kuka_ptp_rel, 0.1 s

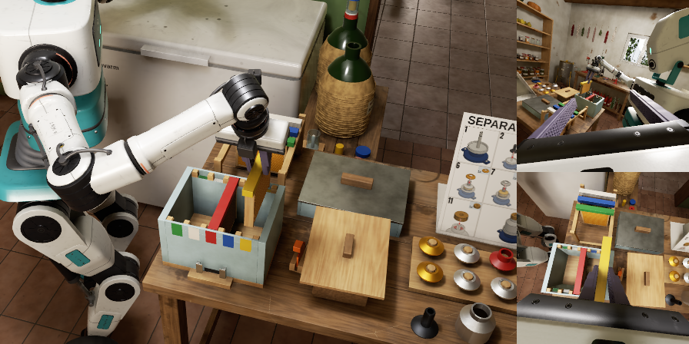R joints 93 77 -71 89 -71 96 -48, 460 -406 1056, 18 37 -91, 90 -43 1, 21. L joints 28 62 6 103 -30 86 -27, 360 232 1215, -5 -100 -7, -92 1 40, 128. Torso joints 345. Base. Camera 278 -1282 1822, 15 74 -66, 98 -17 3

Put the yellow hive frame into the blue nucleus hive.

R: PTP_REL {A1 -0.75, A2 0.38, A3 -0.24, A4 0.40, A5 -0.04, A6 -0.92, A7 -0.33}
R: GRIP(0.1)
